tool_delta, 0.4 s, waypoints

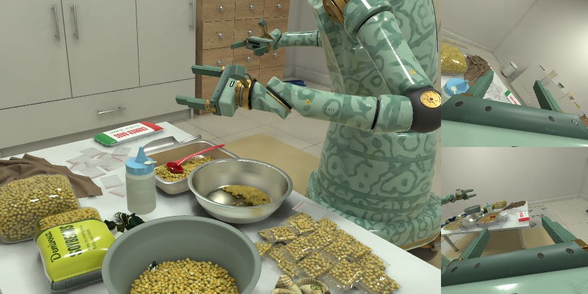R 110 316 1724, -68 7 -73, -74 -2 68, 110. L -61 256 931, -93 -1 37, 32 -54 78, 85. Camera 559, 1 40 92, 100 -3 0

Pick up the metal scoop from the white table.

R500500500 L397516522517479521495
